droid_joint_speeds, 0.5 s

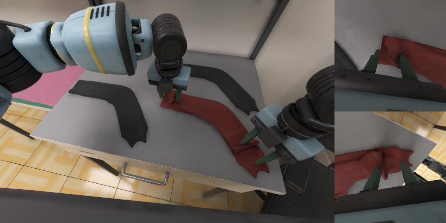R joints 124 61 -88 135 96 -84 137, 374 -209 150, -7 15 -99, -89 -46 -1, 47. L joints 128 17 -92 93 85 -86 68, 545 24 151, 13 -2 -99, -16 -99 0, 47. Torso joints 257. Base. Head 5 55. Camera 231 6 505, 57 5 -82, 9 -100 0

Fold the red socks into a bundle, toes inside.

[0.20, -0.01, 0.09, -0.02, 0.25, -0.11, 0.02, 0.57, 0.15, 0.00, 0.08, -0.03, 0.15, -0.11, -0.03, 0.57, -0.003, 0.000, 0.000, 0.000, 0.00, 0.00]
